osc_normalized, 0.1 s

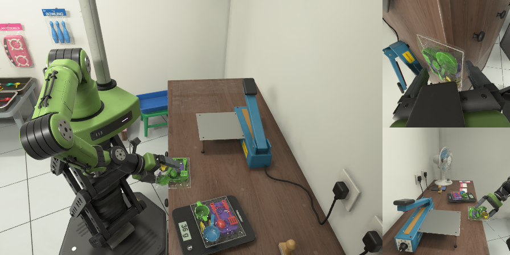R 307 110 21, 26 71 -65, -49 -49 -73, 93. Camera 826 -355 759, -52 60 -61, 76 66 0

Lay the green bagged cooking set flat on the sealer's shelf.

[0.010, 0.007, -0.005, 0.001, -0.009, -0.001, -0.98]
